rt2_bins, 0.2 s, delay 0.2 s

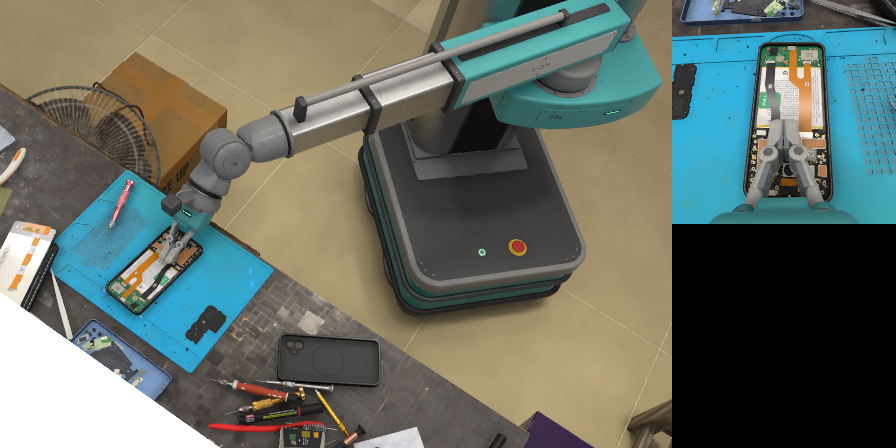R 366 -832 22, 54 -55 -64, -71 -70 0, 0. Camera 982 -867 1227, -45 23 -86, 21 97 15

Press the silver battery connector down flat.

0 134 130 133 121 122 128 160
